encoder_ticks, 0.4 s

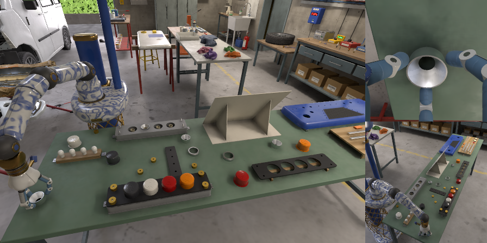R joints 14 69 8 47 -9 65 -68, 684 -126 27, 0 -1 -100, 50 87 -1, 52, tips 0 -32 147, 30 18 147, -30 17 147. Torso joints 584. Base. Camera 1244 325 700, -81 18 -57, 20 98 1
2212,2831,2143,2580,1942,2782,1280,52,0,-32,147,30,18,147,-30,17,147,584,0,0,2048

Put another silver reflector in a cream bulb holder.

2212,2831,2143,2580,1942,2782,1280,31,0,-26,147,25,14,147,-24,13,146,584,0,0,2048
